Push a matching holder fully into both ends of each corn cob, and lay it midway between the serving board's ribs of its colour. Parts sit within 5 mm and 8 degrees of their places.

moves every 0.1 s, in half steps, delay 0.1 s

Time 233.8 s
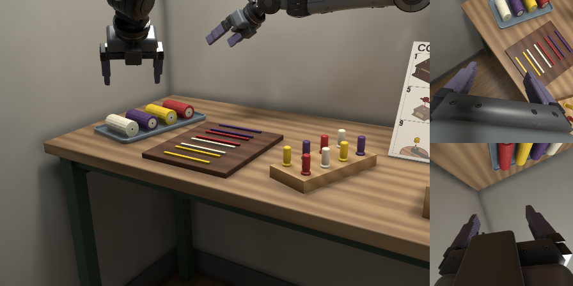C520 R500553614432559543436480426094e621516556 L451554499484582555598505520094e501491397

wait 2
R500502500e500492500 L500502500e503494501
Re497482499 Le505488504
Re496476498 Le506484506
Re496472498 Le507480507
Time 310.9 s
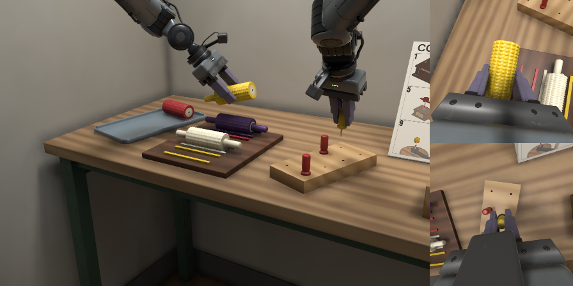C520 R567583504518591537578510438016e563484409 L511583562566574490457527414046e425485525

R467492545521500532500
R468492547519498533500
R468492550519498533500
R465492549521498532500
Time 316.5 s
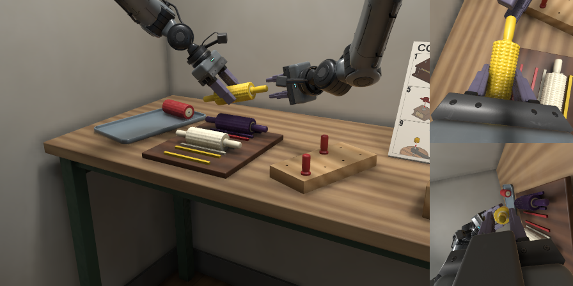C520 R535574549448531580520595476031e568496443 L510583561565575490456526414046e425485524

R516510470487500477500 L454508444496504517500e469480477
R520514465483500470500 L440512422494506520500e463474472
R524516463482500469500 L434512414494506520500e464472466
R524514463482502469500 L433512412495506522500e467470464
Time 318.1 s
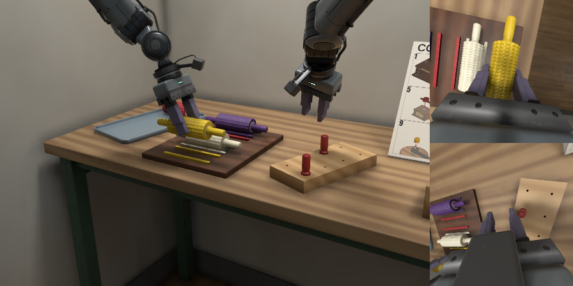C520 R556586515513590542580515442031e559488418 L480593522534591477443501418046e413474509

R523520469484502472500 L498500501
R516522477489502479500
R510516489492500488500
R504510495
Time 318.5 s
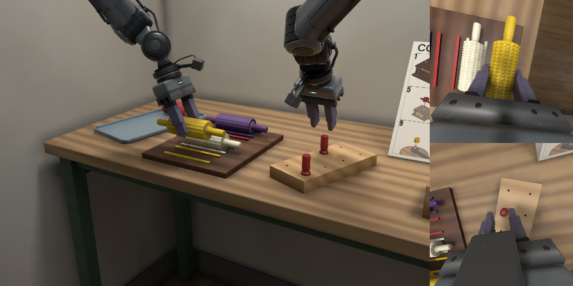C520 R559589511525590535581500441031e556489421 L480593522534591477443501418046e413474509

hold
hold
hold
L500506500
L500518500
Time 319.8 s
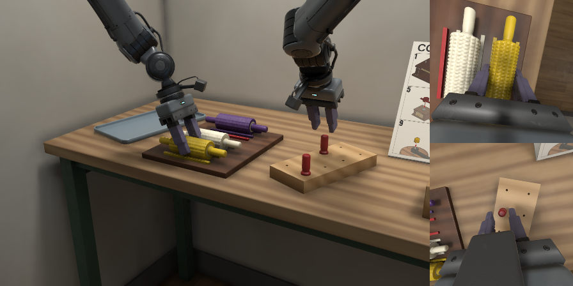C520 R559590511525590535581500441031e556489421 L480606522532592477443500418054e421481512

hold
hold
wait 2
L500490500
L500474500
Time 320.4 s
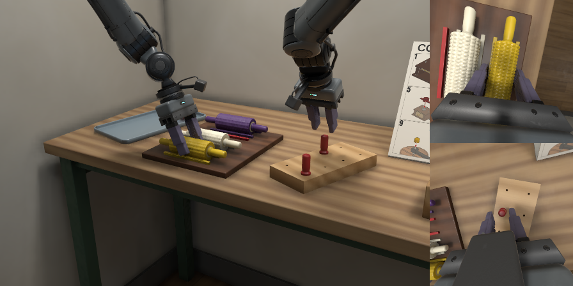C520 R559590511525590535581500441031e556489421 L480605522532592477443500418054e420480511

L497448499e463472495
L498428504503504501500
R498500501 L496436519509520499500
L496458538518538498500
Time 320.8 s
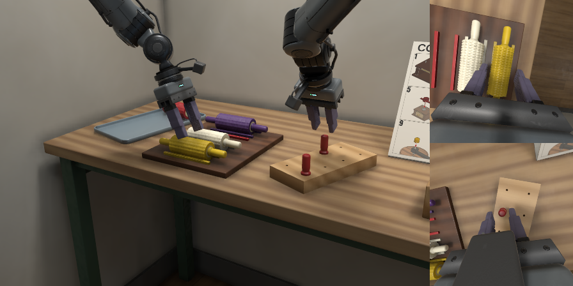C520 R559590510525590534581500441031e556489421 L479592524531593478437502422054e412474511

L493480566529560498500
L491498585536580500500
L489504593537590502500
L487504594535592506500
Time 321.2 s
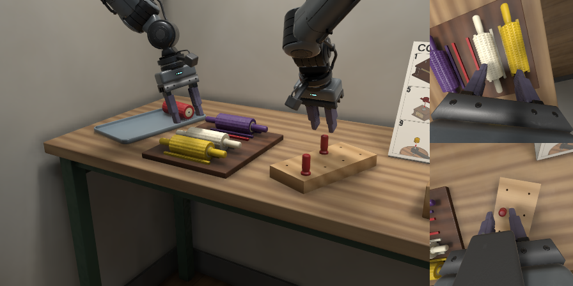C520 R559590511525590535581500441031e556489421 L478590541521597487406517471054e409472527

L485504594532594508500
L486504592528594510500e513494587
L486504592526594514500e518494583
L486504592523594516500
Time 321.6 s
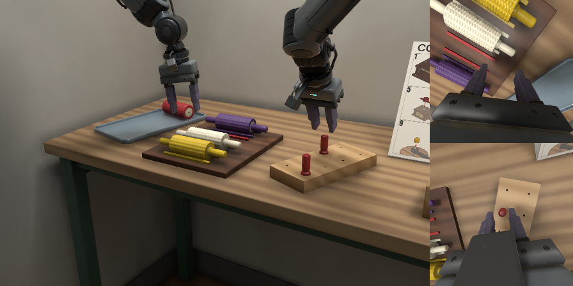C520 R559590511525590535581500441031e556489421 L474591565506600501415504552054e412471546

L488502591518596520500
L486502592515596523500
L487502594512594526500
L486502592509594528500
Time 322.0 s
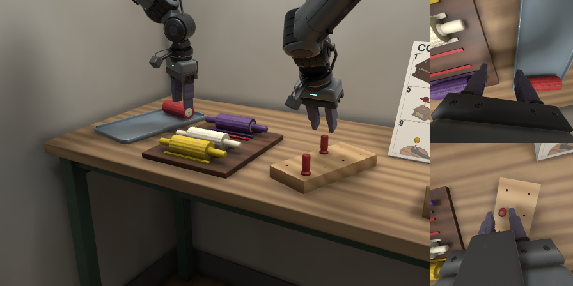C520 R559590511525590535581500441031e556489421 L471591583494599511464488592054e418470560

L486502592506594532500
L488502591503592534500
L490506590500592536500
L488510589496588538500
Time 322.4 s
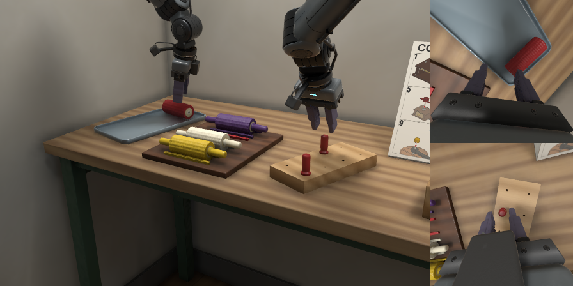C520 R559590511525590535581500441031e556489421 L468592604481596523538486592054e428470571

L489514574496572534500
L493516555496554527500
L495514529498530516500
L501508509499510506500
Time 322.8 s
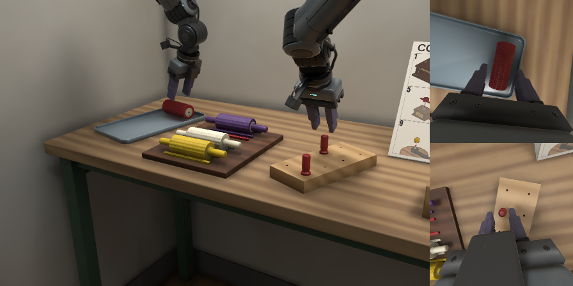C520 R559590511525590535581500441031e556489421 L466596617473591530574500568054e438471577

hold
hold
hold
hold
R501508502 L498510501
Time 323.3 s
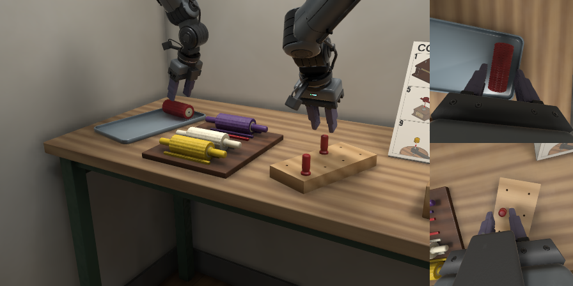C520 R559590511525590535581500441031e556489421 L466596616473592530574500568054e439471577

R502520503 L498520504
R505534504 L496534505
R507544507 L493546507
R504544507 L494544506
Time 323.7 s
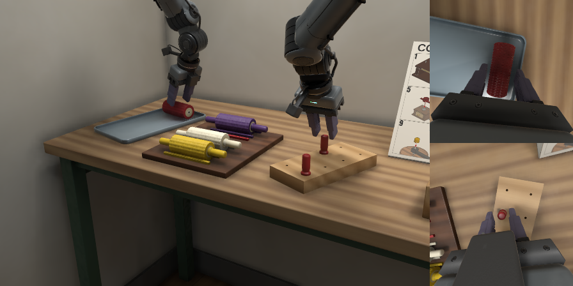C520 R560598512525590535581500441031e556491426 L465605617472592529574501568054e445476575

R503538505500502500469 L496536505502500499460
R502524503 L496522505502500499460
R501512502 L498512501500500500460
hold
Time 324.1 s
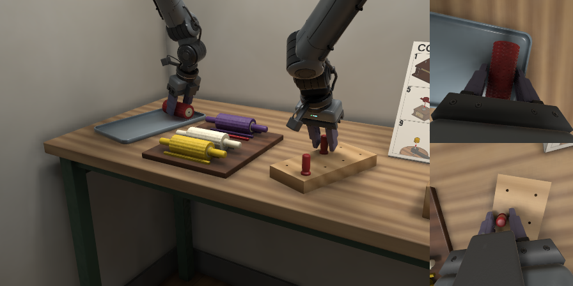C520 R561603513526590534580500440031e556492430 L465609618473591530573500568049e450479573

L500502500500500500460
L499500498500500500490
L499500498500500500490
L500500500500500500490
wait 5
R500490500 L500490500
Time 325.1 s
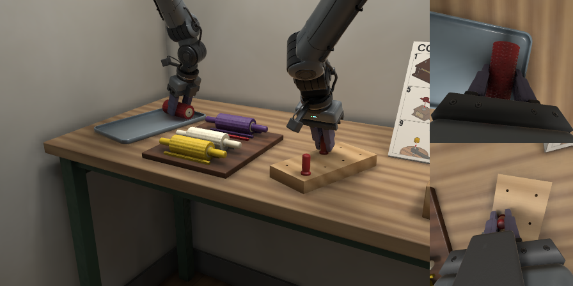C520 R561603513526590535580500440016e556492430 L465609618473591530574500568046e450479573

R499474498 L500478500
R500448500e509490470 L499454498
R498428501 L505432492499498498500
R498424504 L518432476493496493500e445458522
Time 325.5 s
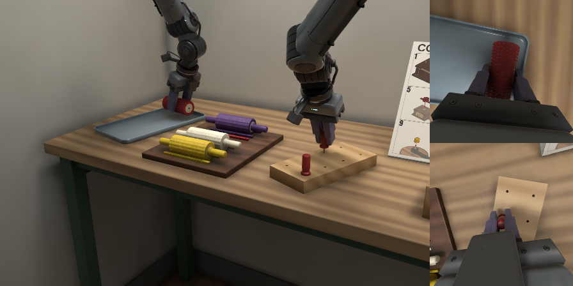C520 R561594512526590534580500440016e557490424 L465601618473592530573500568046e441473576

R494430509502498503500 L535446455485496488500
R486444523508498509500 L554462436479494483500
R473456539514498517500 L564476422477492479500
R463460550516496525500 L566480419477490479500
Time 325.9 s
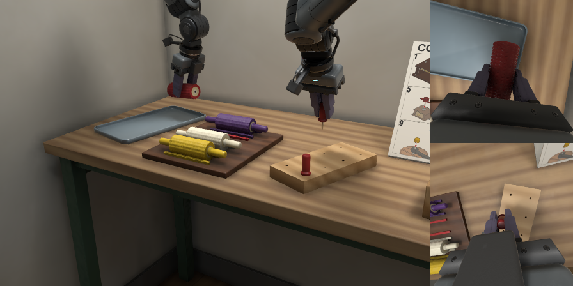C520 R558580516520590538581507441016e557488419 L474591607482597518571500571046e434468577

R461456557519494528500 L570480416476490478500
R457454559520494527500 L570480416476492478500
R456454560520496527500 L568478418474492479500
R456454560521496529500 L568478418474490479500
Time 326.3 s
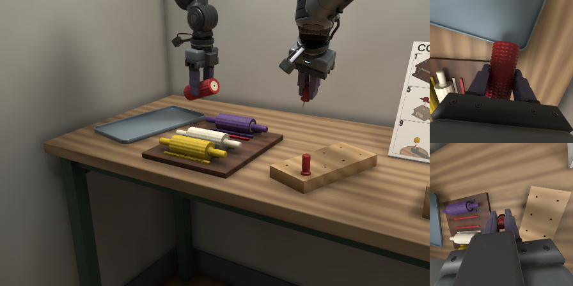C520 R549571529500586551579531447016e557488419 L489586588498600499566502575046e432470575

R457454559521494529500 L569478419476490478500
R456452557520494530500 L568476418475492476500
R456452557519496528500 L566476421476492478500
R458460556517496527500 L556480432479492483500
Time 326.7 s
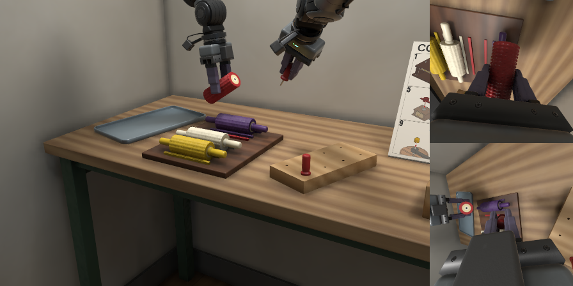C520 R538559543478574564569558457016e556489422 L506580568518596479560506580046e432472571

R459470551517496522500 L545484444484494487500
R467488538513496516500 L525490469492496491500
R473504525505498508500 L510494489497498495500
R483508514 L502498499
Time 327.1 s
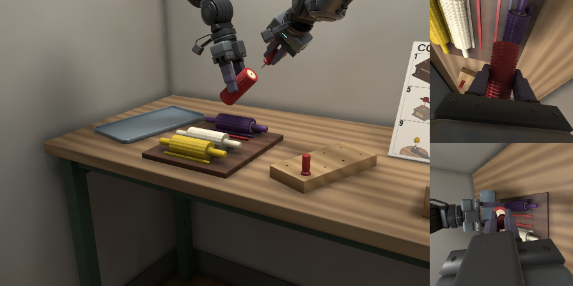C520 R530556552468564570562570464016e554491428 L513578560526593472558508581046e432474569

R492506505
hold
hold
R500500500
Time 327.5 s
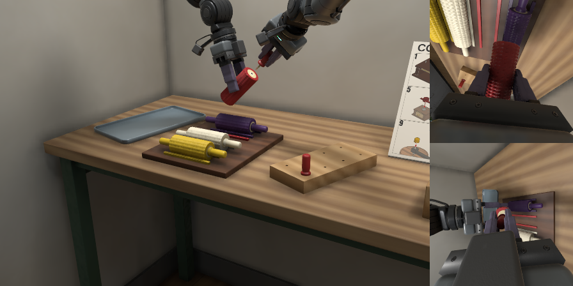C520 R529556552468564570562570464016e554492429 L513578560526593472558508581046e432474569

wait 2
R499502503
R498504504
R493510507
R489514509
R486518511 L500498500
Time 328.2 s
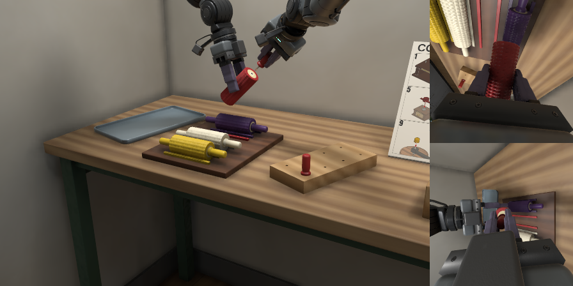C520 R528559554468564570562570464016e553492431 L513578560526593472558508581046e432474569

R485518510 L502496499
R481520508 L507492496496500498500
R481522508 L512488492
R480522506 L513486494497500495500
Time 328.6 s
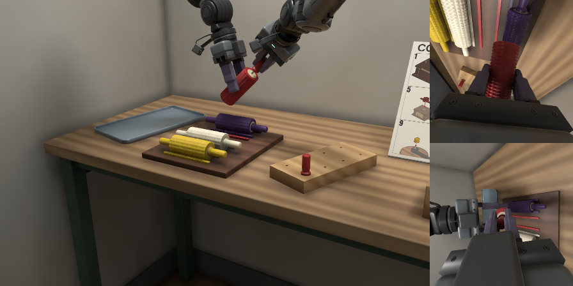C520 R524562556468564570562570465016e552492434 L512578560525593472558509581046e432474570

R478524503 L518482491495500492500
R478524503 L521480489
R481520503498498501500 L520482494496500491500
hold
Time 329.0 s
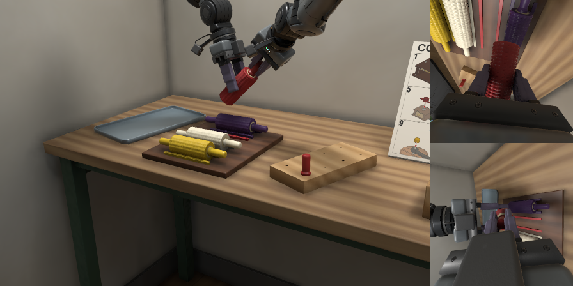C520 R523564557468563570562570465016e551493436 L512578560526592472558509581046e432474569

L525478491495500492500
hold
hold
R487514499 L519484492496500493500
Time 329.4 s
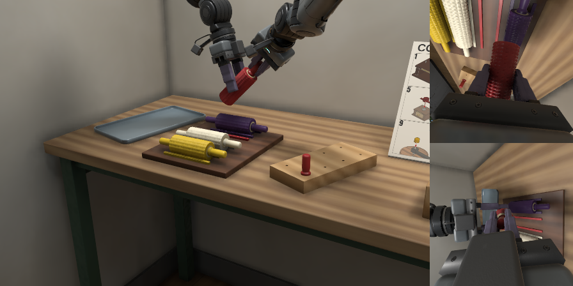C520 R523563557468563570562570465016e551493436 L512578560525592472558509581046e432474569

R490510499 L514488496497500495500
R496504501500500500500 L507492500498500497500
R500500500501500502515 L501496502500500500500
R500498500 L499498503
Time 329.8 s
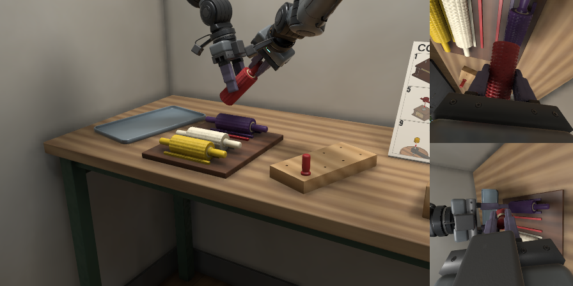C520 R523563556468563571562571465016e551493435 L512578560525593472559509581046e432474570

L499500503
R500498500
hold
hold
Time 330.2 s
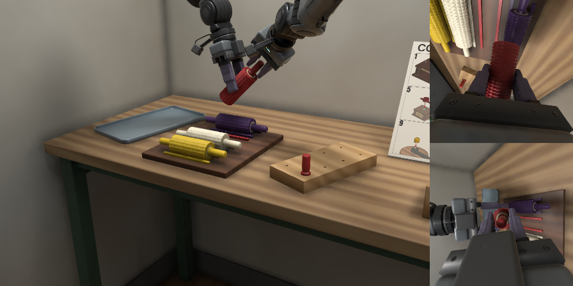C520 R523563556468563571561571465031e551493435 L512578560525592471558509581046e432474570

hold
hold
R509490496
R520478490
R528468481
